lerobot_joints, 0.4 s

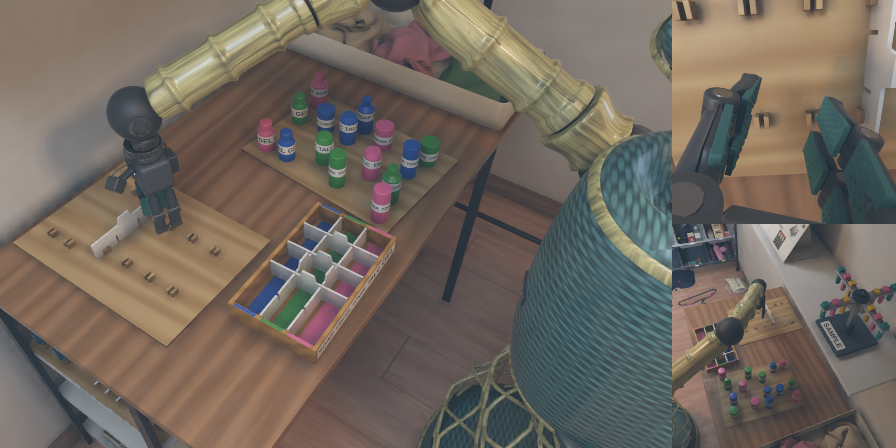R joints 122 8 44 74 -44 -67 -11, 875 13 903, 0 1 -100, 80 -61 -1, 46. Torso joints 498. Camera 362 663 1726, 17 -65 -74, -96 -29 3
{"j1.pos": 122.0, "j2.pos": 8.4, "j3.pos": 43.7, "j4.pos": 73.9, "j5.pos": -43.7, "j6.pos": -66.7, "j7.pos": -10.9, "grip.pos": 41, "t1.pos": 498.3}

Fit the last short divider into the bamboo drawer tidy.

{"j1.pos": 114.8, "j2.pos": 5.7, "j3.pos": 47.1, "j4.pos": 58.3, "j5.pos": -46.1, "j6.pos": -73.6, "j7.pos": -31.9, "grip.pos": 41, "t1.pos": 499.8}
